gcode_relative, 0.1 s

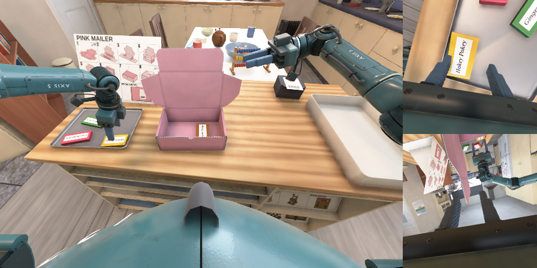R 595 -149 1076, -2 97 -26, -100 -1 2, 35. L 505 335 854, -4 27 -96, 100 8 -2, 65. Base. Head 0 48. Camera 108 0 1274, 67 0 -74, 0 -100 0

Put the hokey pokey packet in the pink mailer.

T2 G91 G1 X0.4 Y0.5 Z-7.2
